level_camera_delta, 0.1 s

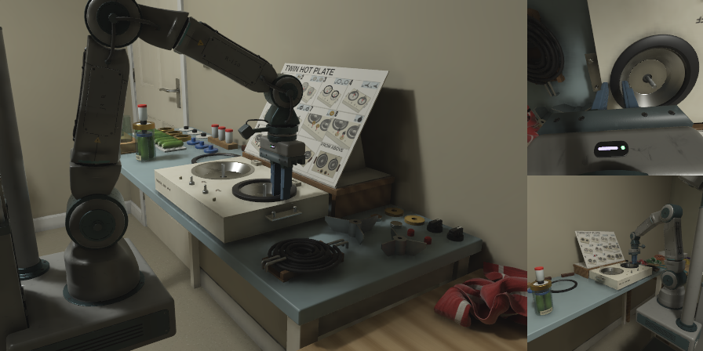R 39 328 946, -1 100 -2, -54 1 84, 24. Base. Camera 412, 0 29 96, 100 0 0

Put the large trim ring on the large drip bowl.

R500494500500500500506
